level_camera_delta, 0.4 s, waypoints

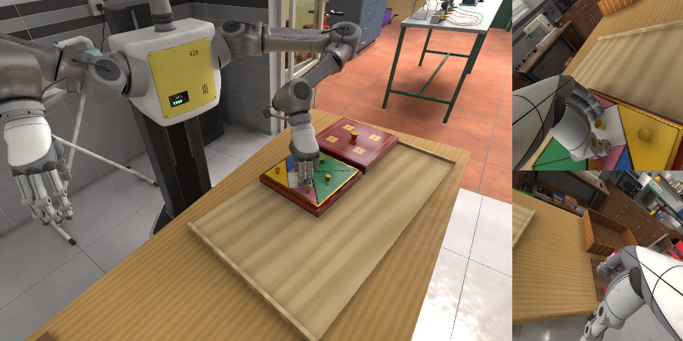R -387 368 409, 0 100 0, 36 0 -93, 104, tips 9 -10 133, 25 112 135, 6 113 135, -11 113 131. L 102 553 654, 0 100 -1, -23 1 97, 42, tips 13 -19 134, 25 -78 135, 7 -75 135, -11 -44 71. Camera 609, -3 63 78, 100 5 0

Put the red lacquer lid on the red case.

R500500500i500500500m500500500 L508469507500501500501t500498500i501498500m500495500r500500500
